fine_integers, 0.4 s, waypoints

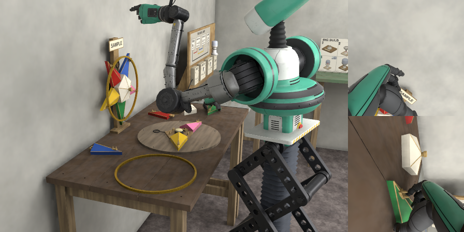R 618 -461 14, 19 -62 -76, 96 28 0, 45, tips 15 5 125, 15 88 125, 7 43 74, -10 40 66, -21 39 60. L 555 158 610, 77 -63 -13, -64 -76 -10, 72, tips 15 12 123, 15 -106 124, 6 -44 74, -10 -40 66, -21 -39 60. Base. Camera -601 1357 720, 61 -73 -33, -77 -64 0
61777,-46145,1446,15062,20179,-5552,4508,1537,545,12453,1545,8771,12548,655,4335,7420,-1012,4029,6591,-2087,3888,5956,55468,15783,60995,19549,-8096,17708,7181,1509,1223,12301,1528,-10559,12374,601,-4358,7424,-1001,-4010,6645,-2102,-3863,5971,0,0,0

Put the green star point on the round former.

61780,-46145,1453,15063,20178,-5551,3463,1535,1179,12453,1538,7864,12548,658,4334,7409,-1017,4033,6546,-2053,3887,5968,55468,15779,60998,19541,-8095,17718,7158,1502,1195,12310,1558,-10563,12422,602,-4358,7416,-1008,-4030,6628,-2069,-3853,5975,-1,6,0
